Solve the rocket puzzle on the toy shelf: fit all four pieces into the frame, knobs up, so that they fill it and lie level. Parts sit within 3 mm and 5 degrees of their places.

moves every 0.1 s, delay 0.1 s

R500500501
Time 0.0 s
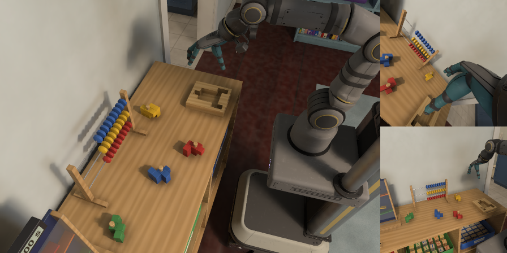C553 R511643417500600500403500525081t513490603i518589604m503589605e612606396

B502505500
B506517500
B510532500
B514543499
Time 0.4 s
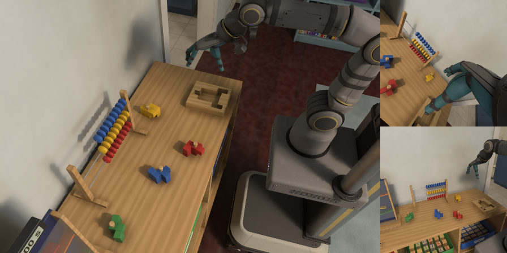C553 R508643414500600500403500525081t513490603i518589604m503589605e611606394

B516548499
R498500500 B516547499
B514540500
B509527500
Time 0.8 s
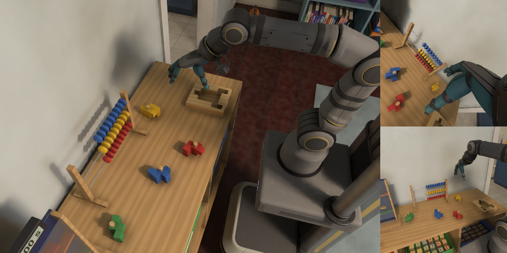C553 R496643395500600500403500525081t513490603i518589604m503589605e600606376

hold
hold
hold
hold
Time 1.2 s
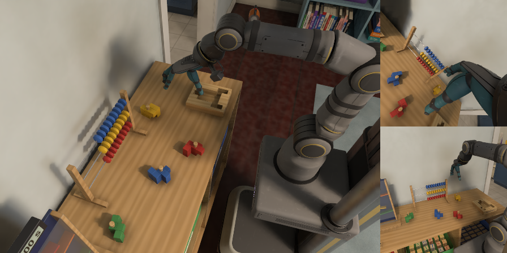C553 R494643392500600500403500525081t513490603i518589604m503589605e596606370

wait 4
Ri501500500
Rm501500500
Ri502500500m502500500
hold
hold
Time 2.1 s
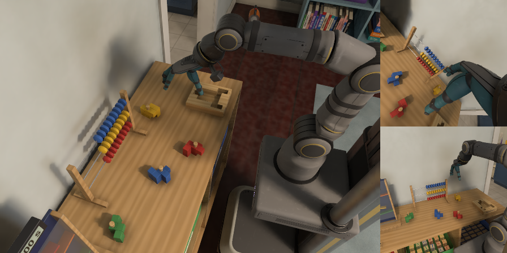C553 R494643392500600500403500525081t513490603i520589604m505589605e596606371

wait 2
R499501500
R497507497
R494517494t500502501i500498501m500498500
R489530488500496500500t500505501i500496501
R485542483500492500500t500502501i500495501
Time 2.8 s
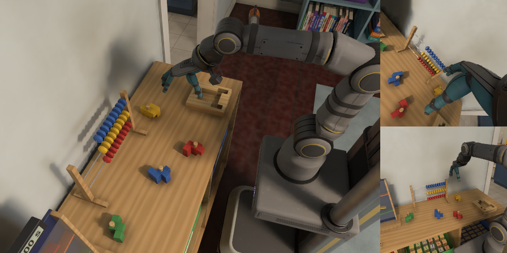C553 R493646390500600500403500525081t513490603i520589604m505589605e595606371

R482551478500483500500t500505501i500494500m500495500
R480556476500475500500t500506501i500493500m500492500
R480559476499471500500t500510500i500489500m500488500
R480560477499469500500t500510500i500488500m500488500
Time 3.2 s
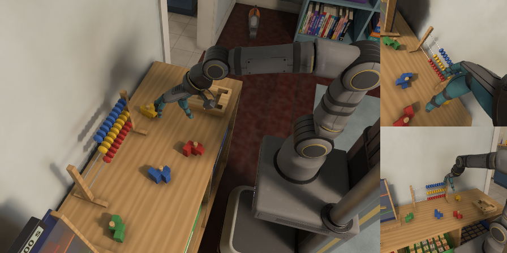C553 R487664382500600500400500505075t513495604i520581605m505584605e589605372

R480560477500469501500i500488500m500488500
R480559478500469501500t500505499i500489500m500488500
R483557481500474501500t500509499i500490500m500488500
R485553484499481501500t500511500i500495500m500495500
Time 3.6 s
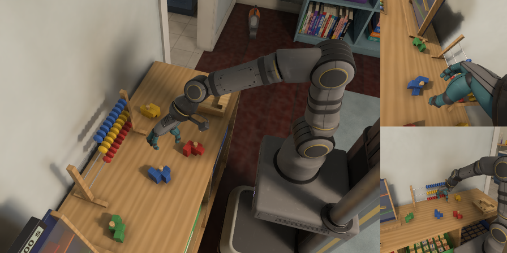C553 R479687373501600501406501465051t513505605i520567605m505570605e573607374

R490542489499489501500t500511500i500496500m500495500
R494529494t500504499i500496499m500497499
R497515497t501516497i499489498m500489497
Rt500502500i500499500m500498500
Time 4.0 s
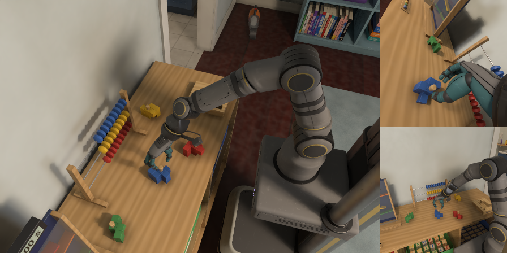C553 R475704368500600500414500449032t513516605i520560605m505562605e559611376

Rt500510498i500496499m500496499
Rt499496501i501505501m500504502
hold
hold
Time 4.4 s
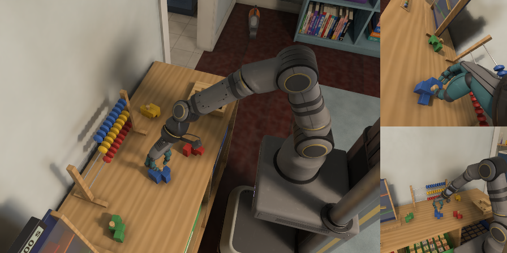C553 R475705368500600500414500449022t513523603i520557605m505558605e558612376

Rm500501500
R500499501
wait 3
R500505501
R500511501
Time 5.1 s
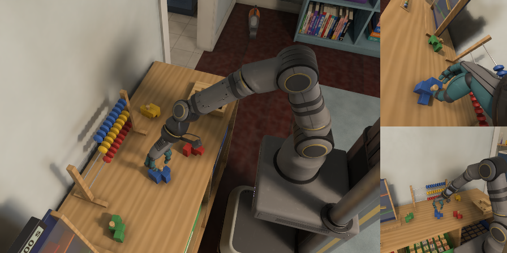C553 R475705368500600500414500449028t512519604i520559605m505560605e559612376

R500515501
R500515501
R500510501
hold
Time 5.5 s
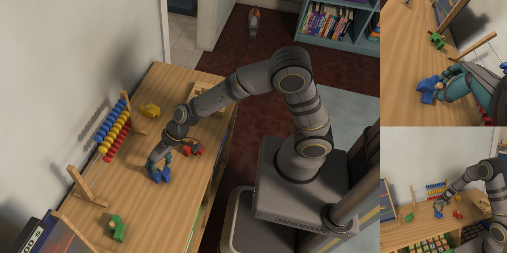C553 R475711368500600500414500449028t512519604i520559605m505560605e556613377

hold
Rt500503500i500497500m500497500
Rt500505500i500495500m500495500
hold
Rt500504500i500495500m500495500
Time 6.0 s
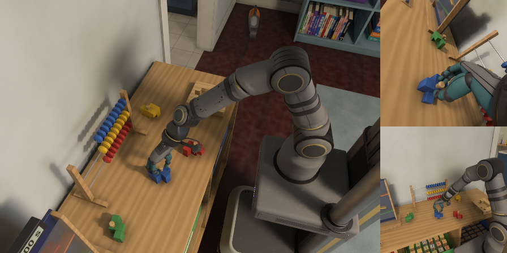C553 R475711368500600500414500449022t512522604i520556605m505557605e555614377

Rt500503500i500495500m500495500
Rt500503500i500495500m500495500
Rt500504500i500495500m500495500
Rt500504500i500495500m500495500
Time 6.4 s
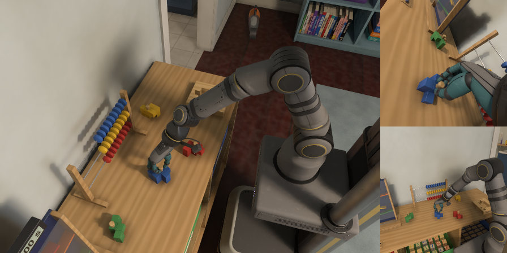C553 R475711368500600500414500449012t513526604i520551605m505551605e555614377

Rt500504500i500494500m500495500
Rt501500500i500499500m500499500
Rt501504499i499498499m500499499
Rt501509497i498497498m500497498
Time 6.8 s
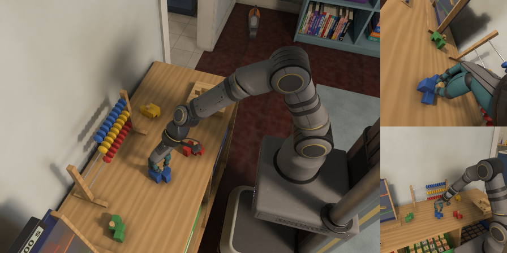C553 R475711368500600500414500449008t513527605i521548606m505548606e555614377

Rt501511496i498495497m500496497
R500501500i499495498
R500502500i499494498m500495498
hold
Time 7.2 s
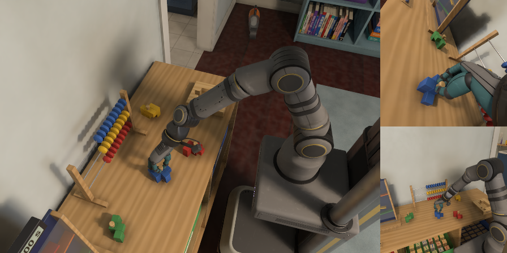C553 R475711368500600500414500449005t513529604i520547605m505547604e555614377

Rm499496499
Rt500510497
hold
hold
R500493500t501509498i500496499m500498499
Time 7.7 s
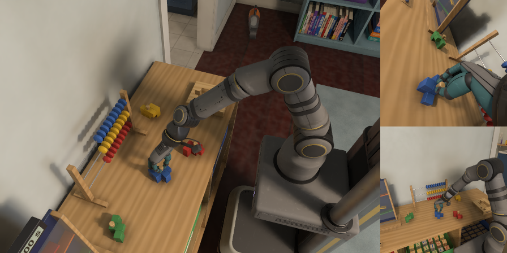C553 R475711368500600500414500449005t512529604i520546605m505546604e555614378

R500484501t501508498i500497499
R502469505500502500500m501498499
R506459511500505500500t500506498
R513458522500514500500m500498499
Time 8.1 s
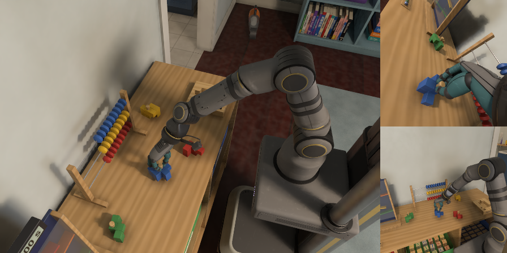C553 R475706369500600500414500450005t513530604i521547605m505547605e558612376

R519464533500523499500
R523477540500532499500t500505499
R524488542500537500500
R525497542500540500500
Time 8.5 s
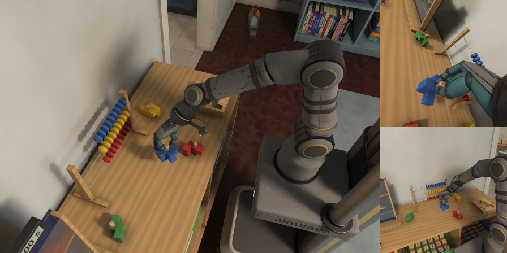C553 R482692379500600500403500474005t512530604i521547605m505547605e573607375

R524500542500540500500
R523500541500540500500
R522500540501539500500
R522500540501539499500i499497499
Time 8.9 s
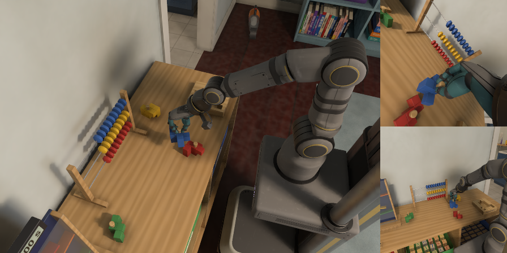C553 R491692395500600499403500526005t512529604i521547605m505547605e583606374

R522500541501540499500
R523499542501541500500
R524499542501541500500
R524500542501541500500
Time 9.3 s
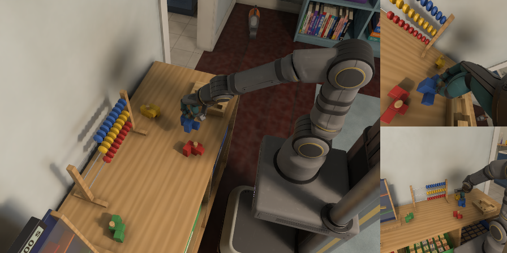C553 R500692410500600499429500570005t512529604i520547605m505547605e585605373

R523501541501540499500
R523500542500540499500
R524500541500540499500
R524501541500541499500
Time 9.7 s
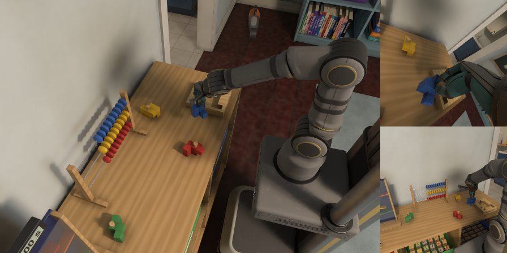C553 R509691425500600500474500597005t512529604i520547605m505547605e581606375

R524501541501541499500
R526502545501540499500
R528503548500537500500
R527510546500529500500
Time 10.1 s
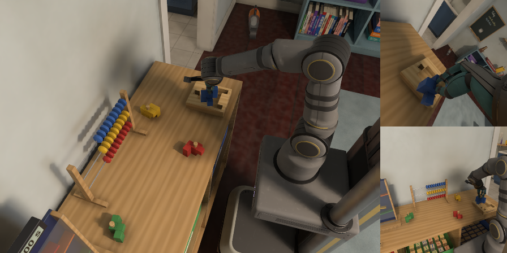C553 R518691441500600500527500596005t512529604i520547605m505547605e573607380

R524517541500519500500
R517521528501510499500t502506498
R509521516
R502514505
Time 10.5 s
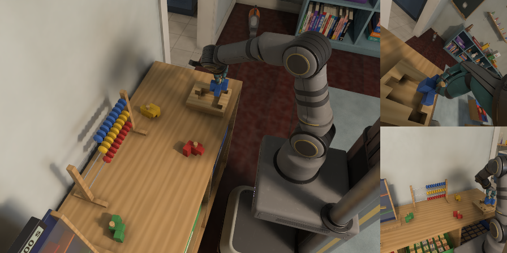C553 R528697457500600499554501584005t512529604i520547605m505547605e566611388

hold
R500500500
hold
hold
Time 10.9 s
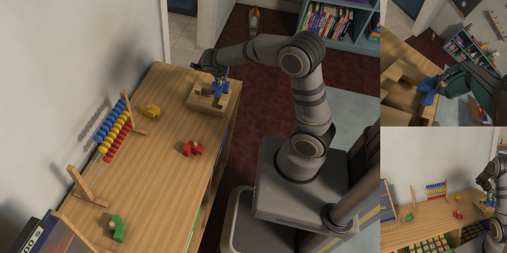C553 R528701458500600500555500584005t513530604i520548605m505547605e564612389

R499500500
R499501499503499499500
R498502499505498498500
R498503498506498498500
R498504498505499498500
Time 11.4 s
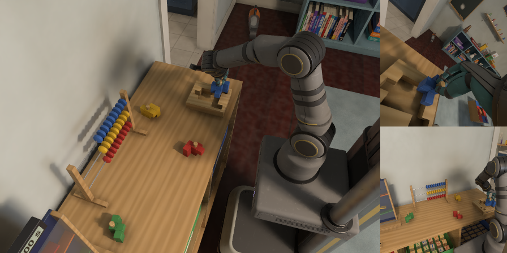C553 R528701458501600503554496584005t513530604i520548605m505547605e564612389

R499504499
R500505500
R500504500
R500504500t500505499i499496499
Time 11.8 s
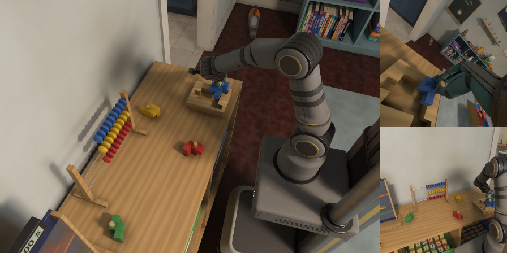C553 R528703458503600508553492585005t513530604i520548605m505547605e563612389

R500503500
R500504500
R500505500
R500505501
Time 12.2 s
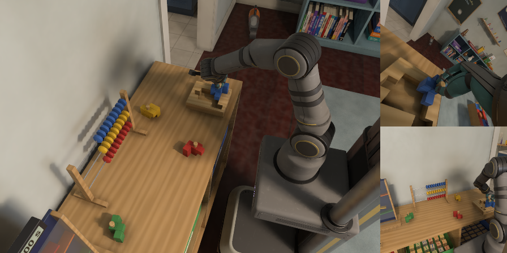C553 R528704458503600508553492585005t513530604i520547605m505547605e562613389

R500505501
R500506500
R500506500
R500506500
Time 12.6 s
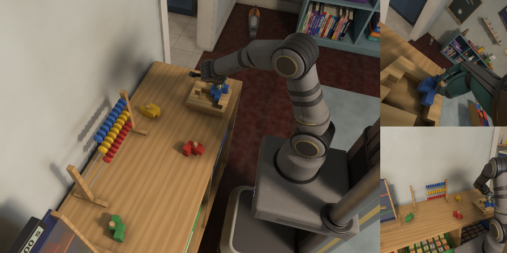C553 R528706458503600508553492585005t513530604i520547606m505547605e561613390

R499505500
R499506500
R499506500
R500505501
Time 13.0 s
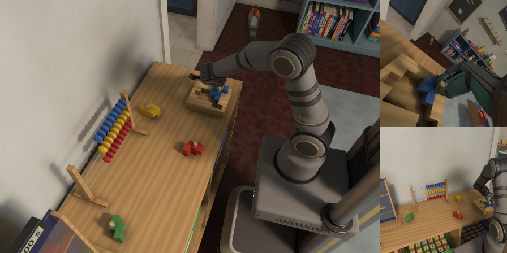C553 R528709458503600508553492585005t513530604i520547606m505547605e560614390

hold
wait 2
R500500500t500503499i499498499m500499500
Rt500501500i500499500m500499500
Rt500499500i500501500m500501500
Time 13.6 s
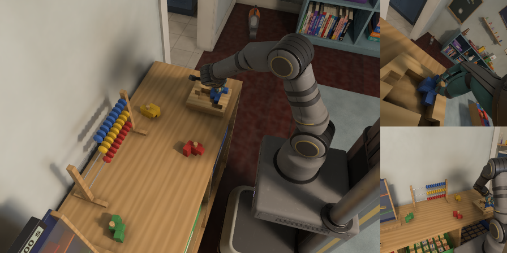C553 R528710458503600508553492585005t512530604i520548606m505547605e559614391

Rt500498500i500502500m500502500
Rt500497500i500502500m500503500
Rt500497500i500503500m500503500
Rt500492500i500510500m500510500
Rt500492500i500513499m500511500
Ri500509499m500508500
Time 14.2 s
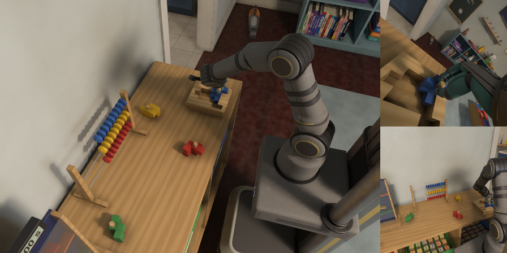C553 R528710458503600508553492585014t512525604i520552606m505552605e559614390

Ri500503500
hold
hold
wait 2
R499491499
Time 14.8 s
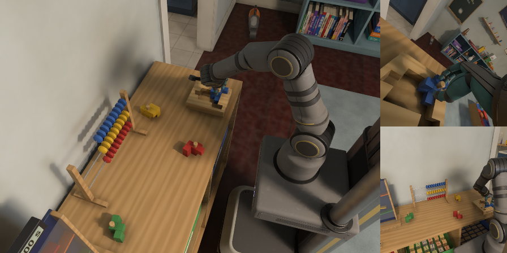C553 R528710458503600508553492585028t512519604i520560605m505559605e559614391

R498482496500499500500
R494472486499498500500
R490468474499496500500
R484474458498490500500
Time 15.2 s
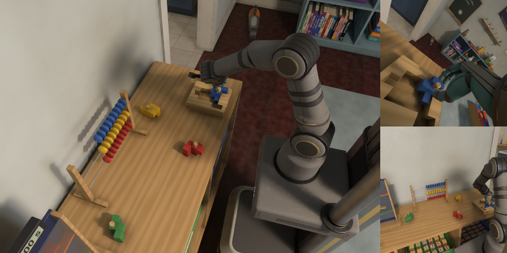C553 R527704456503600508552492585028t512519604i520560605m505559605e562612388

R481484446498484499500
R478493439497481499500
R477497437497479499500
R476500437497479500500
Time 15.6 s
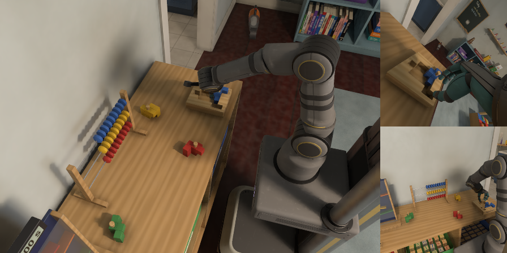C553 R520697437502600506536494593028t512519604i520560605m505559605e571608380

R476500437497478500500
R476501437497478500500
R477502438497479500500
R479509443497484500500
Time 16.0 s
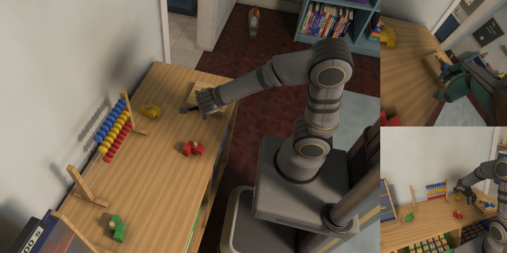C553 R511697412501600504508496600028t512519604i520560605m505559605e575606375

R482515450497488500500
R488519466
R494519482498497501500
R498513494
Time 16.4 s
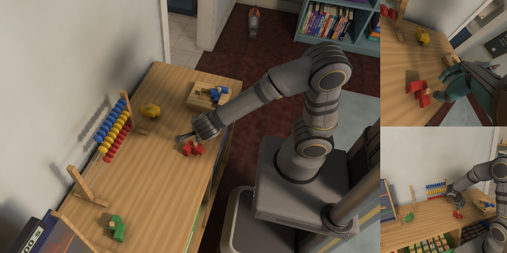C553 R504702393501600501491499600028t512519604i520560605m505559605e571607373

R499506499
hold
hold
hold
R500505501
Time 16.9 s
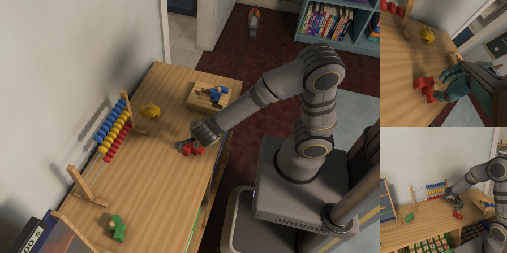C553 R504705391500600500490500599028t512519604i520560605m505559605e569608373

R500511500
R500515500
R500515500
R500510501
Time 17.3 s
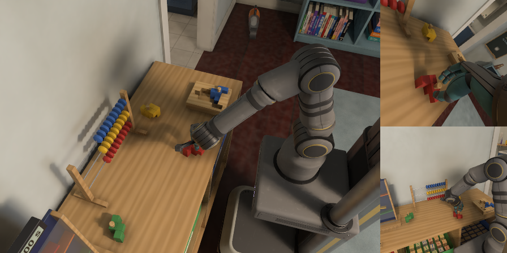C553 R504709391500600500490500599028t512519604i520560605m505559605e567609373

hold
hold
Rt501503500i500497500m500498500
Rt501505500i500494500m500495500
hold
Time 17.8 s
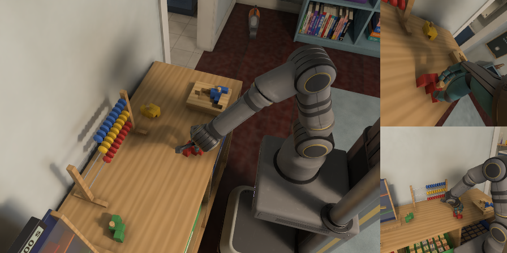C553 R504711391500600500490500599026t512520604i520559605m505559605e565609373

Rt500504500i500494500m500495500
Rt500504500i500494500m500495500
Ri500494500m500495500
Rt500504500i499494500m500495500
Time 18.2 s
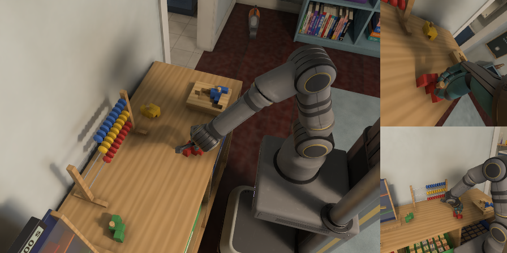C553 R504711391500600500490500599014t513525604i521551606m505552605e565609373

Rt500504500i499494500m500495500
Rt500504500i500493500m500495500
Rt500501500i500497499m500499500
Rt500505499i499496498m500499499
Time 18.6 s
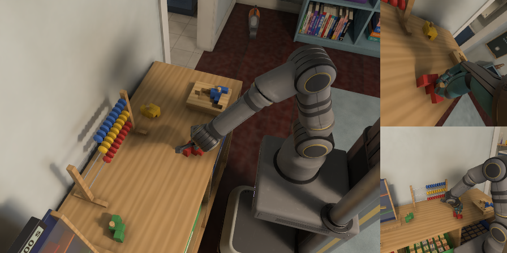C553 R504711391500600500490500599008t513527605i521547607m505548606e565609373

Rt501509497i498495497m500498498
Rt501511496i499497498m500497498
R500501501t501508497i500502499
R500502501t500508498i501502500m500493498
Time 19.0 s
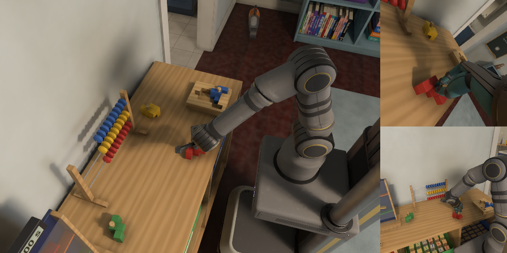C553 R504711391500600500490500599002t513530604i519540605m505549605e565609373

R500502501m500492497
hold
Rt499509498i499497499m500494498
Rt499511497i499496499
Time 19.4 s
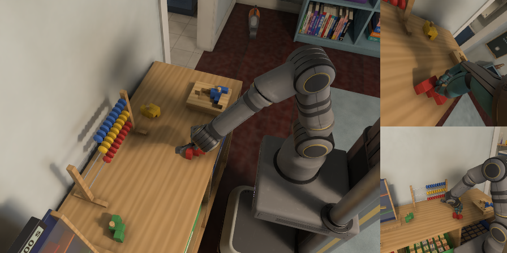C553 R504711391500600500490500599003t514529604i520542605m505547605e564609373

Rm499494498
R500496500t499510497
R500489500i500499500m499495498
R500476502500498500500t498508498
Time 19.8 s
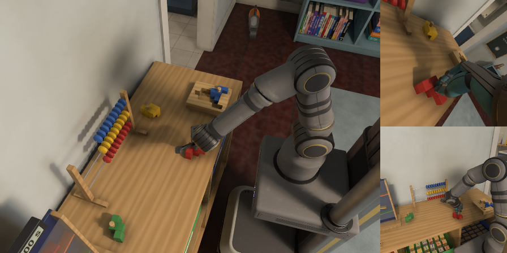C553 R504711391500600500490500599001t514530605i519540604m505548606e565609373

R501463506500495500500
R504456514500486500500t498506498
R508458523500474500500
R512468532500465500500
